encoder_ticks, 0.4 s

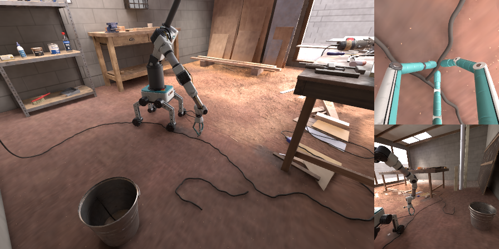R joints 78 25 -119 52 -106 30 -133, 513 -192 25, 0 0 -100, 100 2 0, 13, tips 0 -7 196, 11 9 196, -15 10 196. Torso joints 18. Base. Camera 871 -1582 1009, -28 81 -52, 95 31 -3
2931,2335,694,2642,844,2385,531,13,0,-7,196,11,9,196,-15,10,196,18,0,0,2048

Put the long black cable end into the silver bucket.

3080,2435,659,2926,736,2491,710,29,0,21,184,-19,-11,181,17,-9,181,18,0,0,2048
